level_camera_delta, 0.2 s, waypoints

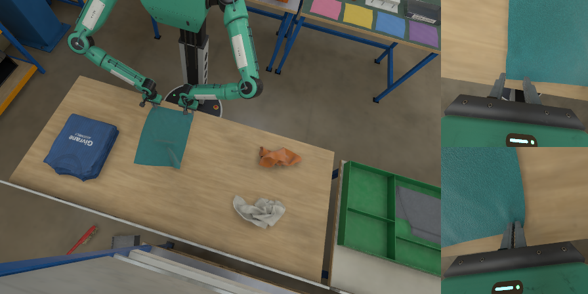R -329 1299 797, 0 100 0, -96 0 28, 4. L -103 1258 739, 0 100 -1, -96 0 27, 36. Base. Camera 2123, 7 93 37, 100 -8 0

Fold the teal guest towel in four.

R500500500498500501502 L500485501500500500503 B500499500
